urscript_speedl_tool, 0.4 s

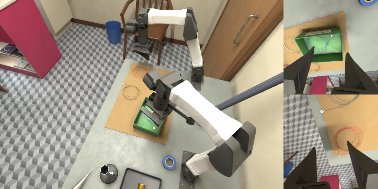R 82 650 753, 6 100 -1, -28 1 -96, 75. L 124 608 285, -5 99 9, -68 4 -74, 75. Camera 766, 4 82 56, 100 -5 0

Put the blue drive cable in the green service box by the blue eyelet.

halt
